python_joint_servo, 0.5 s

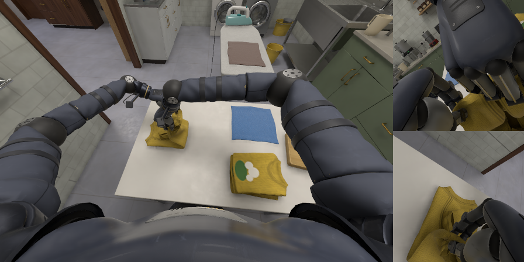R joints 85 5 -98 89 77 -60 13, 455 120 138, -2 -26 -96, 27 93 -26, 2, tips 17 40 124, 22 57 126, 4 56 125, -13 51 122, -28 51 109. L joints 64 41 -74 73 132 -62 -81, 554 112 139, -4 -39 -92, 4 92 -39, 0, tips 16 -43 122, 20 -59 126, 4 -57 125, -13 -52 122, -28 -53 109. Torso joints 734. Base. Head 0 57. Camera 120 0 632, 54 0 -84, 0 -100 0
right.servo_j([1.482, 0.086, -1.716, 1.559, 1.348, -1.050, 0.222])
right.gripper.move(0.002)
right.move_thumb(0.017, 0.040, 0.124)
right.move_index(0.022, 0.057, 0.126)
right.move_middle(0.004, 0.056, 0.125)
right.move_ring(-0.013, 0.051, 0.122)
right.move_little(-0.028, 0.051, 0.109)
left.servo_j([1.110, 0.709, -1.294, 1.281, 2.299, -1.089, -1.414])
left.gripper.move(0.000)
left.move_thumb(0.016, -0.043, 0.122)
left.move_index(0.020, -0.059, 0.126)
left.move_middle(0.004, -0.057, 0.125)
left.move_ring(-0.013, -0.052, 0.122)
left.move_little(-0.028, -0.053, 0.109)
torso.move(0.734)
base.move(0.000, 0.000, 0.000)
head.move(0.001, 0.999)

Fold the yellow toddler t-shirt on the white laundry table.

right.servo_j([1.433, -0.045, -1.702, 1.405, 1.329, -1.098, 0.194])
right.gripper.move(0.000)
right.move_thumb(0.019, 0.067, 0.111)
right.move_index(0.020, 0.040, 0.119)
right.move_middle(0.005, 0.048, 0.121)
right.move_ring(-0.012, 0.050, 0.121)
right.move_little(-0.028, 0.052, 0.109)
left.servo_j([1.063, 0.737, -1.274, 1.190, 2.391, -1.160, -1.561])
left.move_thumb(0.018, -0.065, 0.112)
left.move_index(0.020, -0.040, 0.119)
left.move_middle(0.004, -0.049, 0.121)
head.move(-0.002, 0.999)
